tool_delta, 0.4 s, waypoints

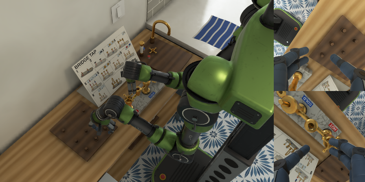R -33 1059 748, 1 100 1, 17 0 -98, 40, tips 0 -29 145, 12 28 146, -12 28 147. L -165 1089 517, 0 100 0, -100 0 9, 46, tips 0 32 145, 12 -31 147, -12 -30 146. Base. Camera 1262, 0 83 56, 100 0 0

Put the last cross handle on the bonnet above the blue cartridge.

R583347544500499506500t500500500i500499500m500499500 L499500500500500500501t500500500i500500500m500499500
